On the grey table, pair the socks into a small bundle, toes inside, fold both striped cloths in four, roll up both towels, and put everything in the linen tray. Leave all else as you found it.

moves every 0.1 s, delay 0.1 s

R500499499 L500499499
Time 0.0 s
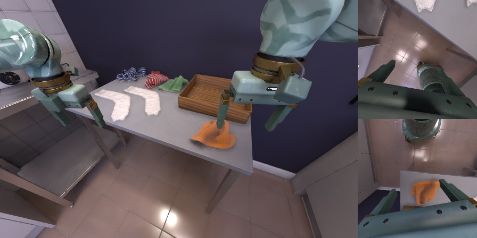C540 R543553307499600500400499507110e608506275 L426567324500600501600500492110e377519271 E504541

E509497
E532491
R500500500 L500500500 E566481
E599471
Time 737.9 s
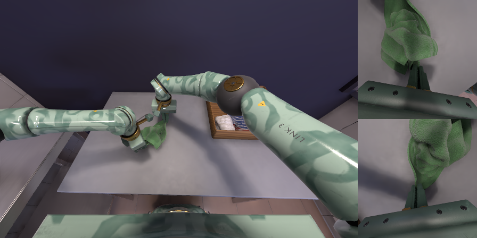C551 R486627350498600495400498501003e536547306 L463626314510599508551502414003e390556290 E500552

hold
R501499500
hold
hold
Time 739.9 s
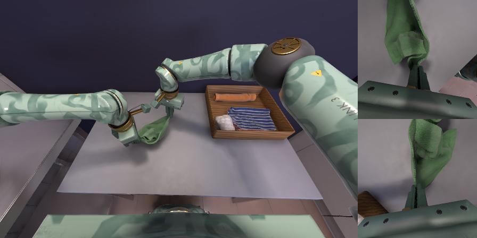C551 R493609343495600497407496537003e554530310 L462608312509599507538503407003e388544290 E500552

R515469483500518500500 L501470495500506501500
R516469481500518499500 L502470494500506501500
R517469479500518499500 L503469494499507501500
R517469477500519499500 L504469494499507501500
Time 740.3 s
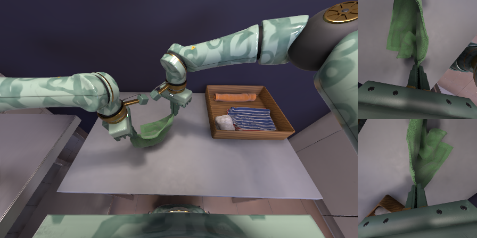C551 R499596336494600499420496560002e565518309 L462596310508599507529504404003e387537290 E500552

R518469475500519500500 L505469493499507502500
R518471474500519500500 L505471492500507502500
R518472473499519499500 L506472492500507501500
R517473472499518499500 L506473491499506501500
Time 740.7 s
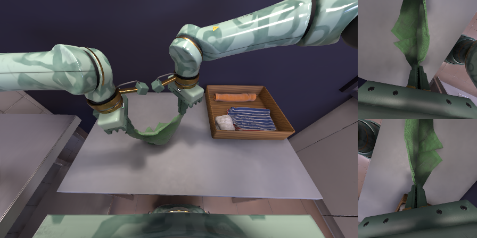C551 R506583326494600501439495579002e576508304 L464583307507600505519504402003e389528291 E500552

R516474471500518499500 L507474490499505502500
R516475468500519498500 L509476489500505502500
R516476466500519498500 L510476488500506502500
R516477465500519498500 L510477487500506503500
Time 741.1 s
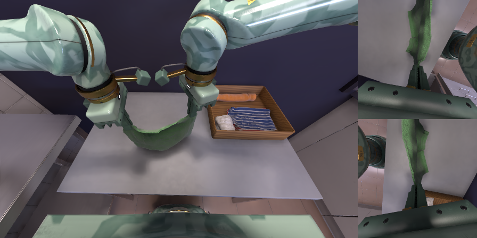C551 R513572314496600503462496592002e584500298 L467572303505600505511504401003e392519291 E500552

R515478466499519498500 L511478487499505503500
R514480469499519499500 L511481488499505502500
R511483474500518499500 L509483491500505502500
R508489481500514498500 L506488493500505502500
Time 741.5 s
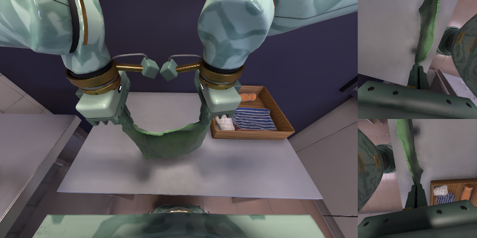C551 R519563300498600504488496599002e591493291 L471563297502600504503504400003e398510293 E500552

R503495491499507499500
hold
R500499500500501500500
R500499500
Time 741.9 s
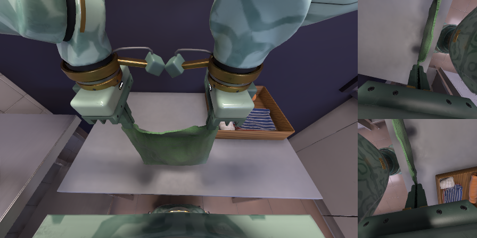C551 R521560295500600503501497600002e592491288 L473560296500600504499504400003e400507293 E500552

hold
hold
hold
hold
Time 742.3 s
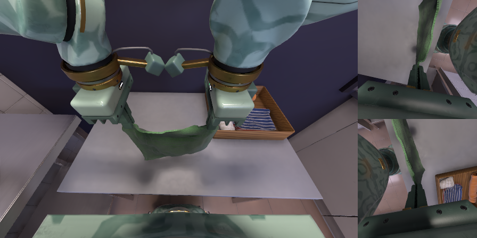C551 R521560295500600504501496600002e592491288 L473560296500600504499504400003e400507293 E500552

hold
hold
hold
hold
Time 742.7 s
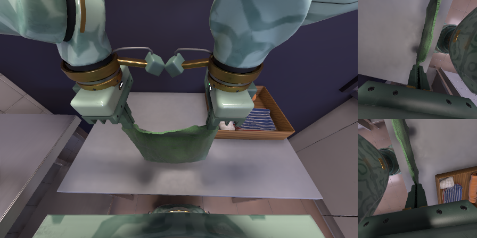C551 R521560295500600504501496600002e592491288 L473560296500600504499504400003e400507293 E500552

hold
hold
hold
hold
